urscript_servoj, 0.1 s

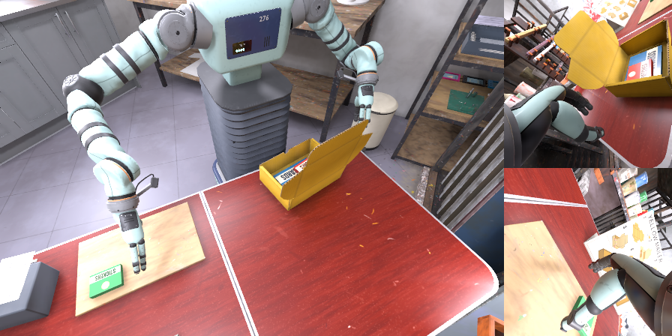R joints 22 76 -23 92 59 -53 34, 533 -516 80, 4 -30 -95, 100 6 3, 81, tips 12 -14 101, 18 90 104, 3 93 104. L joints 11 46 -4 135 -161 83 167, 435 228 135, 16 -8 -98, -87 47 -18, 35, tips 13 -16 105, 17 -63 105, 3 -63 106. Torso joints 186. Base. Camera 875 -333 636, -62 24 -75, 41 91 -5
servoj([0.3909, 1.3221, -0.3953, 1.6097, 1.0337, -0.9280, 0.5993]) # right
rq_move(0) # right
set_thumb([0.012, -0.014, 0.101]) # right
set_index([0.018, 0.090, 0.104]) # right
set_middle([0.003, 0.093, 0.104]) # right
servoj([0.1927, 0.7995, -0.0707, 2.3490, -2.8038, 1.4497, 2.9170]) # left
rq_move(146) # left
set_thumb([0.013, -0.016, 0.105]) # left
set_index([0.017, -0.063, 0.105]) # left
set_middle([0.003, -0.063, 0.106]) # left
set_torso([0.186])
set_base([0.000, 0.000, 0.0000])

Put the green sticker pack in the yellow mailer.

servoj([0.4166, 1.3325, -0.4112, 1.4296, 1.1380, -0.8199, 0.4142]) # right
set_index([0.018, 0.093, 0.102]) # right
servoj([0.1930, 0.7997, -0.0714, 2.3491, -2.8053, 1.4497, 2.9172]) # left
rq_move(145) # left
set_base([0.000, 0.000, 0.0001])
